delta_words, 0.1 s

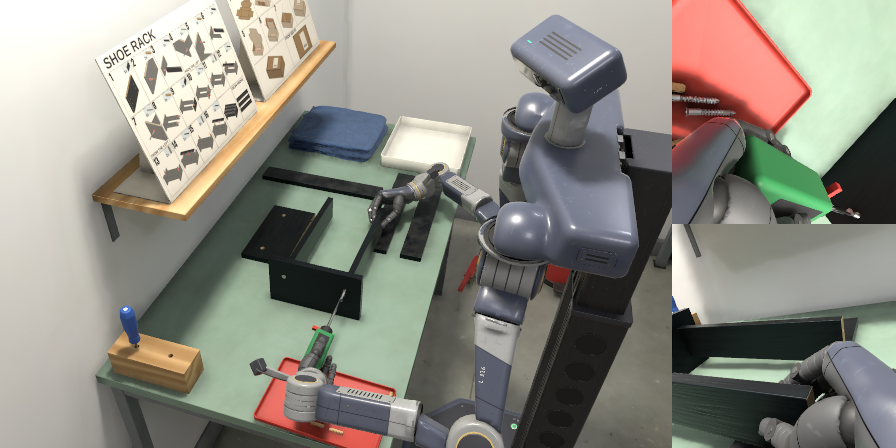R 130 1039 1326, -38 54 -76, -93 -25 28, 8, tips 22 37 123, 22 61 126, 2 57 125, -13 54 121, -27 56 108. L -31 996 830, 32 4 95, 26 -96 -5, 35, tips 17 -24 124, 25 -73 125, 5 -74 125, -12 -67 122, -28 -68 109. Base. Camera 1093, 0 62 79, 100 0 0

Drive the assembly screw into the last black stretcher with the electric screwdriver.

R left 1 down 8 near 1 tipright 1 close 8t501546470i497470486m502485492r501492497l500500500 L right 1 down 1 away 4 tipaway 0 close 15t505454477i495533488m499519494l500500500 B500500500
